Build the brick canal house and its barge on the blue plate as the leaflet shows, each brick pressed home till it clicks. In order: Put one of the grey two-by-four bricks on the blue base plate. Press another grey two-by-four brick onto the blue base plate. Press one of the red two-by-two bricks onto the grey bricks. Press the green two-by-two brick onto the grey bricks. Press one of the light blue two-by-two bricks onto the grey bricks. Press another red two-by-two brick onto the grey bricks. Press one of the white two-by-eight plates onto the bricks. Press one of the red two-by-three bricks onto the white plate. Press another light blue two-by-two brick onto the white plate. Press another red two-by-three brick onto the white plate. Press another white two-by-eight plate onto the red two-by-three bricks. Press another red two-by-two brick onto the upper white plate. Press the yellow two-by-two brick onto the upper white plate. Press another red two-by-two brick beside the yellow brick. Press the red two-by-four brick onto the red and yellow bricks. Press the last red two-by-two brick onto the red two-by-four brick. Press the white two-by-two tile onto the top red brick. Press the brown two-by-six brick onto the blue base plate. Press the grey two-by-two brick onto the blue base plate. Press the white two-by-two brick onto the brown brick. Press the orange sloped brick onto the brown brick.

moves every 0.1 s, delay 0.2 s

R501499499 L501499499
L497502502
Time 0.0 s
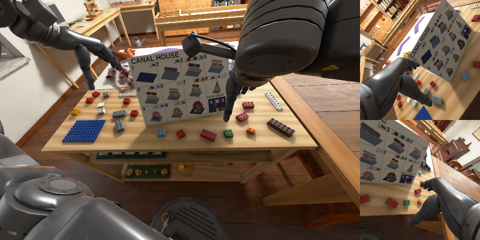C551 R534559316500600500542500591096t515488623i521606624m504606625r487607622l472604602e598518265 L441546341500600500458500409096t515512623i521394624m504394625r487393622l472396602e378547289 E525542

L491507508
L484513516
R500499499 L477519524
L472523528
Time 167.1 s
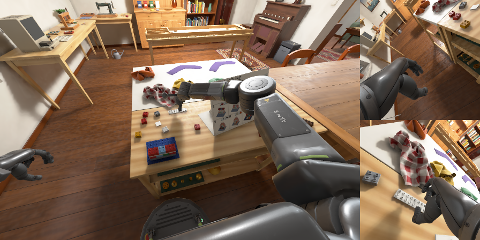C549 R501635401500600500477500597028t516517607i516577608m506544574r490540566l478539559e564557329 L378612293500600500514500401042t515482624i524425625m507425626r490459566l479461560e372543193 E487546

R501503499
hold
hold
hold
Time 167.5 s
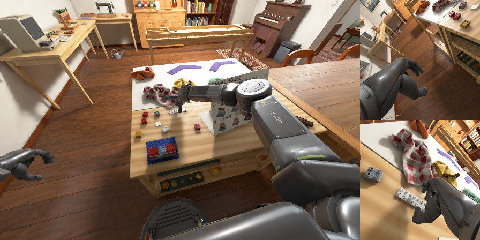C549 R501638401500600500477500597028t516517607i516577608m506544574r490540566l478539559e563559329 L378612293500600500514500401042t515482624i524425625m507425626r490459566l479461560e372543193 E487546

R502505500
R502511499
R501515499
R500513499
R501511499
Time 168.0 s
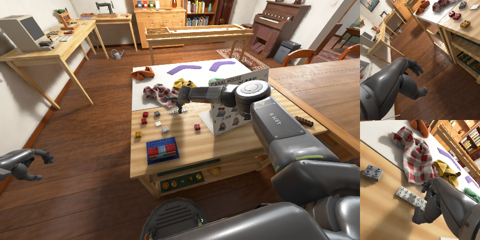C549 R502641401500600500477500597028t516517607i516577608m506544574r490540566l478539559e562561329 L378612293500600500514500401042t515482624i524425625m507425626r490459566l479461560e372543193 E487546

R501507499
R501504500
R501503500
hold
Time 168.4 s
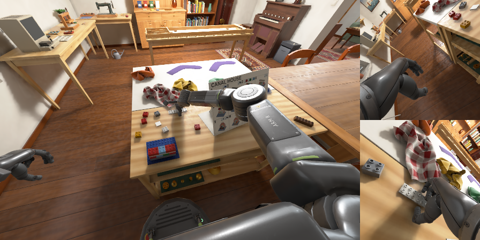C549 R502645400500600500477500597028t516517607i516577608m506544574r490540566l478539559e561563329 L378612293500600500514500401042t515482624i524425625m507425626r490459566l479461560e372543193 E487546

hold
hold
Rt501505500i501495501
hold
hold
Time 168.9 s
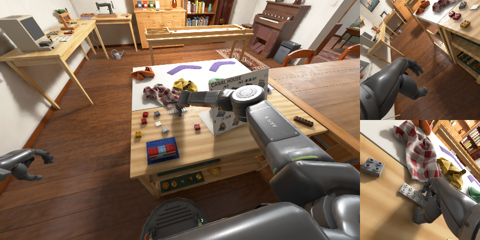C549 R501646401500600500477500597027t516518607i516576607m506544574r490540566l478539559e561564329 L378612293500600500514500401042t515482624i524425625m507425626r490459566l479461560e372543194 E487546

Rt500503500i500495500
Ri500495500
Ri500495500
Rt501503500i501495501
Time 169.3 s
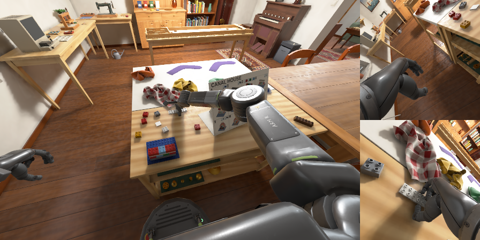C549 R501646401500600500477500597018t517523607i517568607m506544574r490540566l478539559e561564329 L379612293500600500514500401042t515482624i524425625m507425626r490459566l479461560e372543193 E487546

Rt500501500i500500501
Rt500501499i500499499m500500499r500500499
Rt500503498i500497498m500500497r500500497l501501498
Rl501501497
Rt500503499i500496499m500500497r500500497
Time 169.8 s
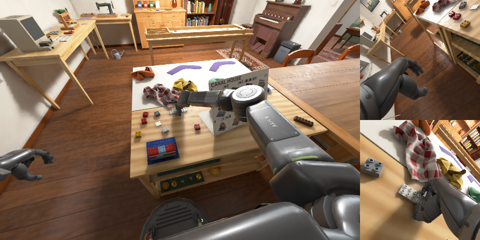C549 R501646401500600500477500597017t517524606i517567607m506544574r490540565l478539559e561564329 L378612293500600500514500401042t515482624i524425625m507425626r490459566l479461560e372543193 E487546

Rm500500497r500500497l501500498
Rm500500497r500500497l500500498
Ri501495499m500500497r500500497l500500498
R501495499
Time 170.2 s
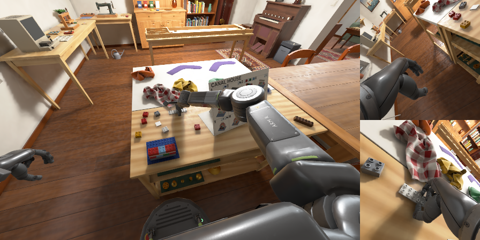C549 R501646401500600500477500597016t517525606i517568607m506544570r490540562l479539556e561564329 L378612293500600500514500401042t515482624i524425625m507425626r490459566l479461560e372543193 E487546

R501485499t500502499m500500497r500501498l500501498
R499474494
R497467482500500501500
R494469468499500501500m500501499r500501499l500501499
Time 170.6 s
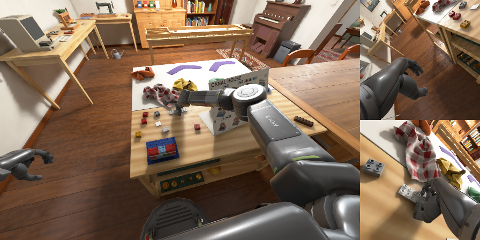C549 R501641399500600500477500597015t517525607i518567608m506544566r490541559l478540553e563560329 L379612293500600500514500401042t515482624i524425625m507425626r490459566l479461560e372543193 E487546

R492475457e518476499
R490481451498500501500e516480498
R490484448498500502500e513485498
R489486448498500502500
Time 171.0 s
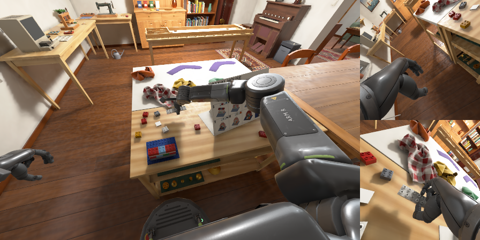C549 R498631386499600499477500597016t517525607i518567608m506545565r490542558l478541552e571550329 L378612293500600500514500401042t515482624i524425625m507425626r490459566l479461560e372543193 E487546

R489487448498500501500
R489487448497501501500
R489486448
R489487448498500501500
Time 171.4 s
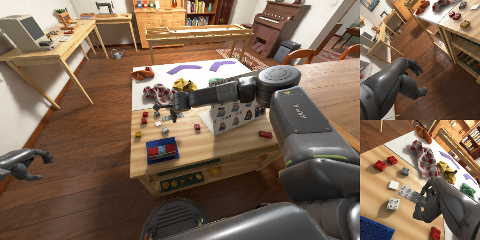C549 R493625364497600497477502597016t517525607i518567608m506545565r490542558l478541552e574546328 L378612293500600500514500401042t515482624i524425625m507425626r490459566l479461560e372543193 E487546

R489487448498500501500
R490488449497500501500
R490489448497500501500e483494502
R490495451498500501500e480498503
